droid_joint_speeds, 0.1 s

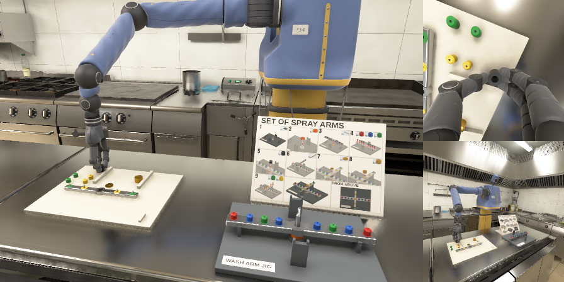R joints 91 80 -122 82 -60 4 -101, 568 -835 40, -1 0 -100, -97 -24 1, 18, tips 0 -21 177, 15 20 178, -15 19 178. Torso joints 899. Base. Camera 1563 -193 565, -92 -17 -36, -18 98 0

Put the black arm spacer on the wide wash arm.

[0.11, 0.04, 0.10, 0.17, -0.20, -0.09, 0.10, 0.98, 0.000, 0.000, 0.000, 0.000, 0.000, 0.000, 0.000, 0.000, 0.000, 0.000, 0.000, 0.000, 0.00]
